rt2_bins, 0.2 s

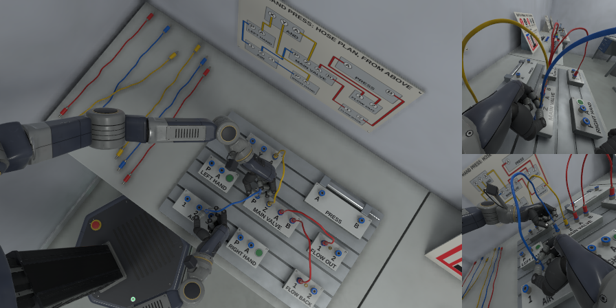R 400 -59 90, 12 90 -41, 98 -16 -7, 2, tips 17 34 106, 19 57 108, 7 45 63, -10 43 56, -22 41 51. L 552 -103 81, -39 -55 -73, -81 58 0, 0, tips 18 -37 106, 19 -52 108, 6 -43 74, -10 -41 66, -21 -39 59. Base. Camera 423 -157 1237, 10 17 -98, 87 -50 0

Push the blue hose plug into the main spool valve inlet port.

0 128 128 128 128 128 128 255 128 128 128 128 128 128 128 128 128 128 128 128 128 128 128 128 127 123 128 128 128 255 128 127 128 128 128 128 128 128 128 128 128 128 128 128 128 128 128 128
